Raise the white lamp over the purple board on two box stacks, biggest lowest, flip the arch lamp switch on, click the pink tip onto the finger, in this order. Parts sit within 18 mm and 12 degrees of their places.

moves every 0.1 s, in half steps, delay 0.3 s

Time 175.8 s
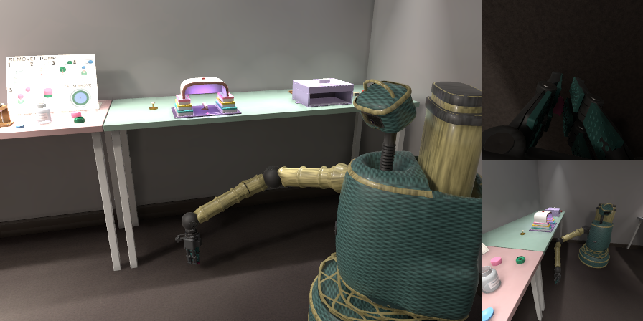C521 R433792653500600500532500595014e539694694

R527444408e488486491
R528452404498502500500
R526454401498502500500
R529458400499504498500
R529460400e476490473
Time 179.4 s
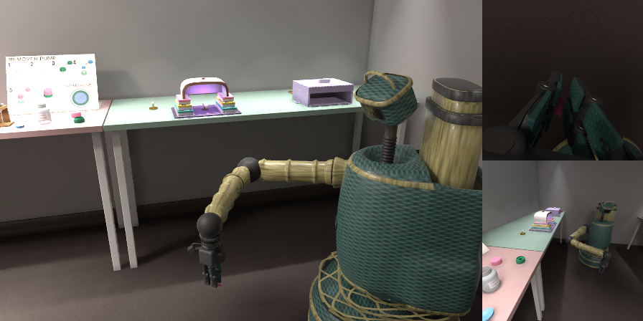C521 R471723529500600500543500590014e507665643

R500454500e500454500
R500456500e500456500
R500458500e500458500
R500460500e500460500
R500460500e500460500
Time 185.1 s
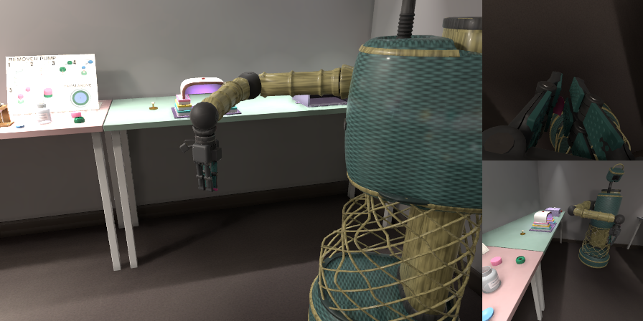C521 R471627529500600500543500590014e507568644

R502454499e500454500
R500456500e500456500
R500456500e500456500
R500456500e500456500
R500458500e500458500
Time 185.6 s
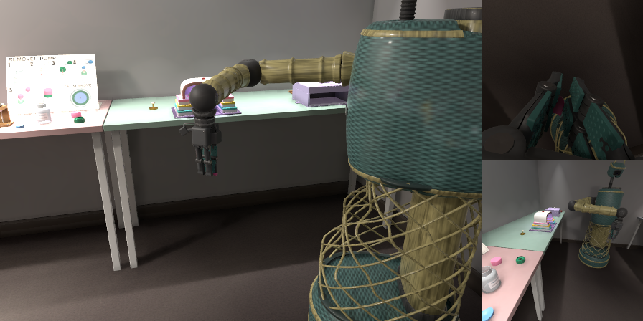C521 R471613529500600500543500590014e507554643

R500462500e500460500
R500462500e500462500
R500460500e500462500
R500460500e500462500
R500464500e500462500
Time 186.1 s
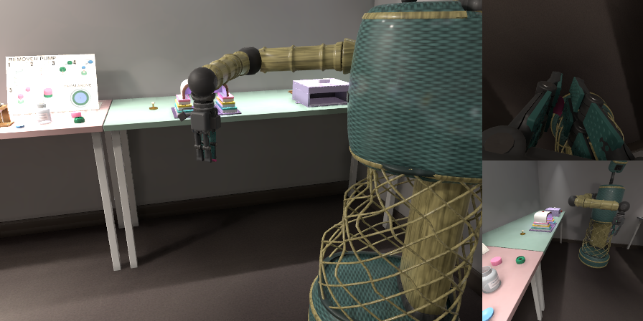C521 R471602529500600500543500590014e507543644

R500464500e500462500
R500462498e500462500
R500464498e500464500
R500472500e502470500
R500484500e501480502
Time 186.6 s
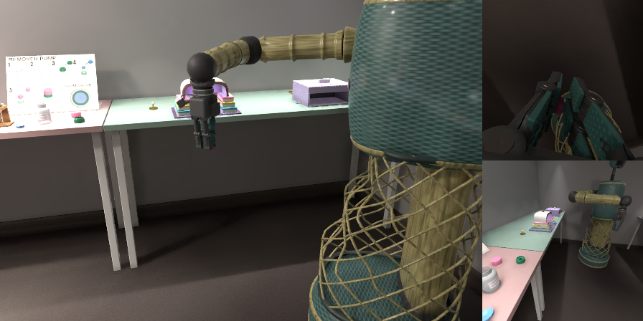C521 R471591529500600500543500590014e507532644

hold
hold
R500498500
hold
hold
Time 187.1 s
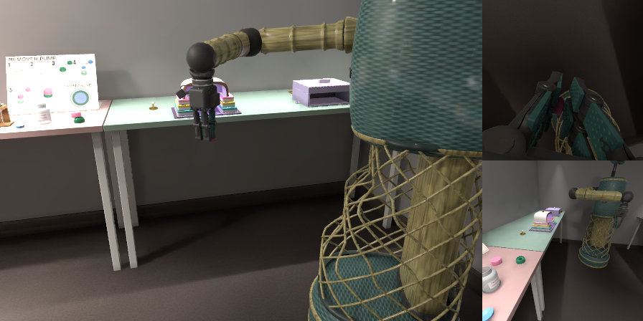C521 R471585529500600500543500590014e507525643

R493498513503502503500
R485500529506504508500
R473500553511506513500
R461502575517508516500
R452502589520508521500e509470537
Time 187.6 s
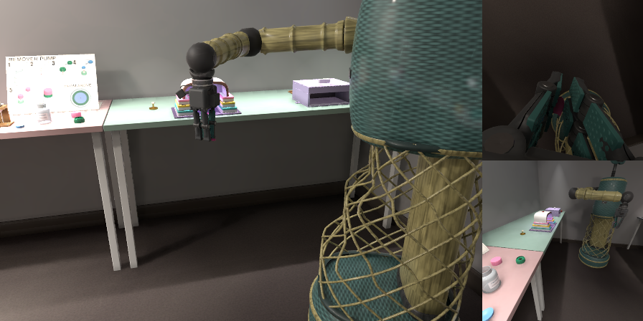C521 R470585530499600501544500590014e507525644

R450504597523508522500e511472538
R449502599523510524500
R447500598523510524500
R450502597523510524500e512478528
R448502596523510524500e513484530
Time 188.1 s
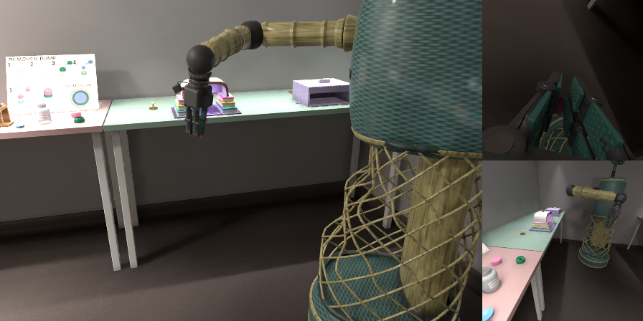C521 R459586550483597517551494586014e509518653

R450504597523510524500e512482526
R450502597523510522500e510482519
R448500596523508522500e510488519
R448502596523508524500
R449504599523510524500
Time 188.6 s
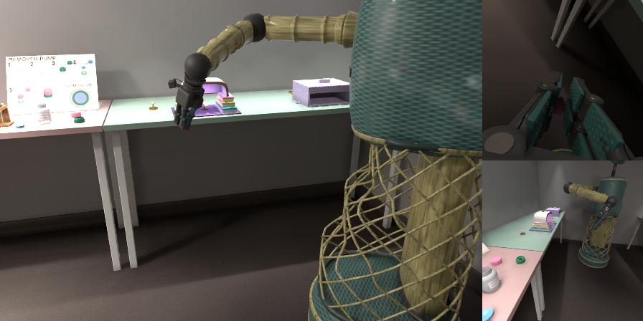C521 R444587577465586538561489579014e513511662

R450502597523510524500
R450500595523510524500e505502512
R450502595523510524500e504508509
R449504599523510524500e503504505
R450502597523508524500e501506502
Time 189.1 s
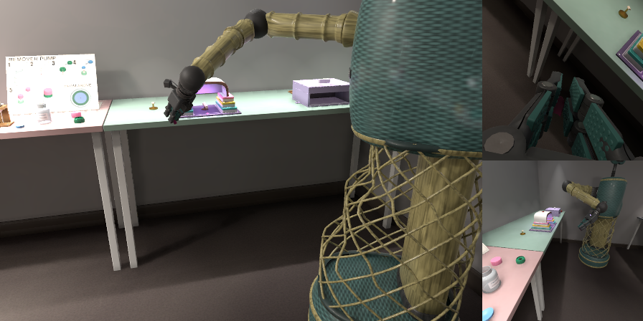C521 R430588604453566558570488570014e516508667

R450500595523508524500e500516502
R450500595523508524500
R450504595523508524500
R448506594523510524500
R450508595523510524500
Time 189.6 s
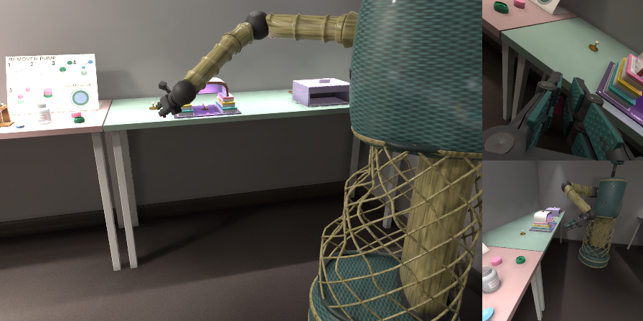C521 R417589628448544573578490562014e517510668

R451512591523508524500
R454518586521508522500e489556477
R462526573520506519500e490564475
R477538544512502511500
R490544514
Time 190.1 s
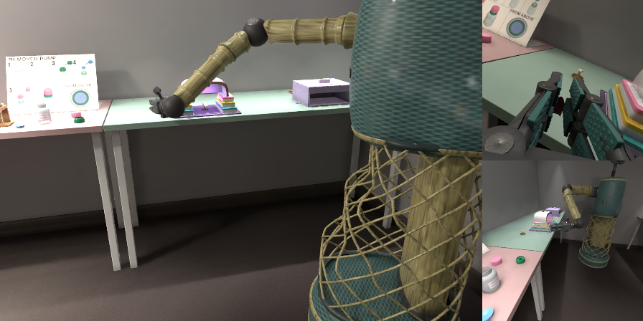C521 R401591658449512585586497552014e514518664

R500536502
R500522498500500500500
R501514494
R504510491
R505510487
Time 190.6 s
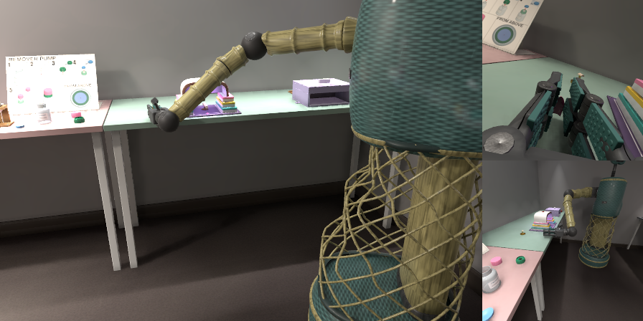C521 R396600669451500587587500549014e513530659

R505510487
hold
hold
hold
R500502498500500500518
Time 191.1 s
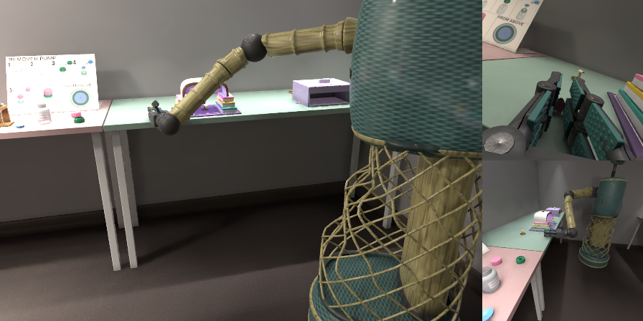C521 R397602667452499588588500548014e512532658

hold
hold
hold
hold
hold
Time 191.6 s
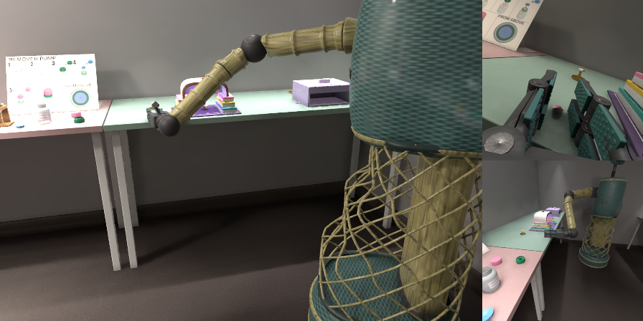C521 R397603667452499588588500548033e512532658

hold
hold
R500488498
R500474498
R500452500
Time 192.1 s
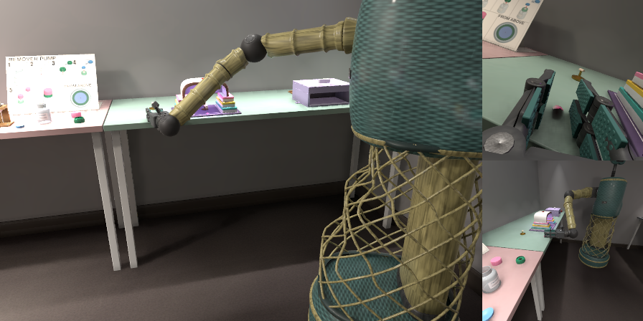C521 R397603667452500588588500548032e512532658

R500440500
R500448500
R500468500e505480512
R500484500e506492510
hold
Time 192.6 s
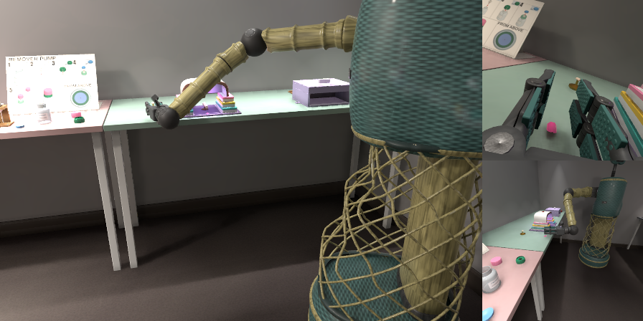C521 R397593667451500587587500549032e513525661

hold
hold
hold
R500500500
hold
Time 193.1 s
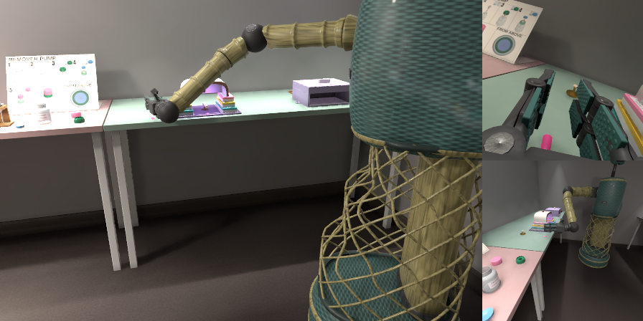C521 R397589667451500587587500549032e513522662

B507500505
B519500515
B532501526
R493508496 B542501534
R496502493 B547502538
